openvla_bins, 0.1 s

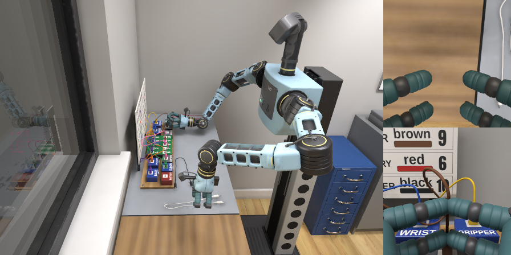R -154 -49 1659, -99 -11 -12, -5 -49 87, 0, tips 19 -4 109, 19 6 109, -19 6 108, -19 -7 108. L 26 272 1001, -16 87 47, -6 -48 87, 27, tips 19 22 109, 19 -21 109, -19 -22 109, -19 21 109. Base. Camera 854, 4 -88 -48

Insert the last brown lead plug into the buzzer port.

128 127 128 128 128 128 6 128 118 131 128 140 133 128 139 133 128 118 133 127 128 128 128 128 128 61 128 128 128 128 128 128 128 128 128 128 128 128 128 128 128
